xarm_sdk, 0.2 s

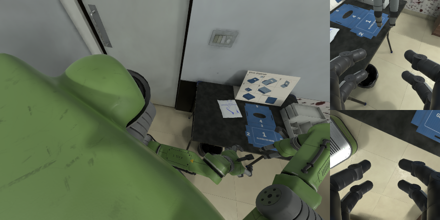R 555 -219 963, 0 0 -100, 88 -48 0, 40, tips 18 -28 146, 18 28 147, -18 28 147, -18 -28 147. L 389 -129 1011, 71 -39 -58, -47 -88 0, 55, tips 18 36 147, 18 -36 147, -18 -36 147, -18 36 147. Base. Head 49 59. Camera 75 53 1575, 33 39 -86, 76 -65 0
right.set_servo_cartesian([555.2, -218.8, 963.1, -179.9, 0.3, 61.6])
right.set_gripper_position(270)
right.move_thumb(18.4, -27.9, 146.4)
right.move_index(18.4, 28.1, 146.8)
right.move_middle(-18.4, 28.1, 146.8)
right.move_ring(-18.4, -27.9, 146.9)
left.set_servo_cartesian([389.4, -129.1, 1010.8, 179.8, -54.3, -28.2])
left.set_gripper_position(373)
left.move_thumb(18.4, 35.7, 146.7)
left.move_index(18.4, -35.6, 146.6)
left.move_middle(-18.4, -35.6, 146.6)
left.move_ring(-18.4, 35.6, 146.6)
base.move(0.0, 0.0, 0.0)
head.move(49.2, 59.3)

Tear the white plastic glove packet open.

right.set_servo_cartesian([555.6, -219.6, 962.5, -179.8, 0.2, 61.6])
right.set_gripper_position(271)
right.move_thumb(18.4, -27.8, 146.4)
right.move_index(18.4, 28.1, 146.9)
right.move_middle(-18.4, 28.1, 146.9)
right.move_ring(-18.4, -28.1, 146.9)
left.set_servo_cartesian([389.9, -129.9, 1010.5, 180.0, -54.2, -28.3])
left.set_gripper_position(374)
left.move_thumb(18.4, 35.2, 146.5)
left.move_index(18.4, -35.9, 146.6)
left.move_middle(-18.4, -35.9, 146.6)
left.move_ring(-18.4, 35.9, 146.6)
base.move(-16.3, 35.5, -0.9)
